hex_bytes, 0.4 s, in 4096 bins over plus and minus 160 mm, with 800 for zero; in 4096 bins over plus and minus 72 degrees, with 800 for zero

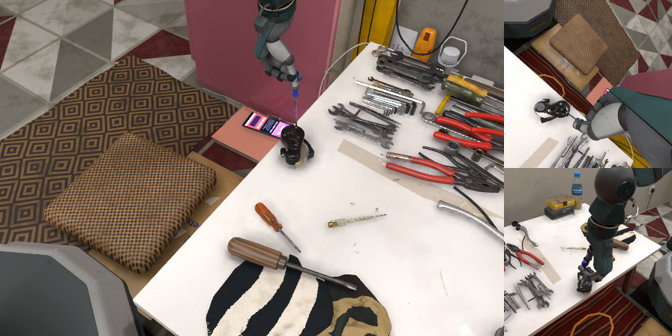R 82 544 680, 60 75 -26, -56 63 54, 0, tips 28 42 123, 18 60 107, 4 47 120. Camera 1086, 0 76 64, 100 0 0

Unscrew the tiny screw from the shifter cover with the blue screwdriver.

7F28387D97DF729669FFF800800800800800800800800800
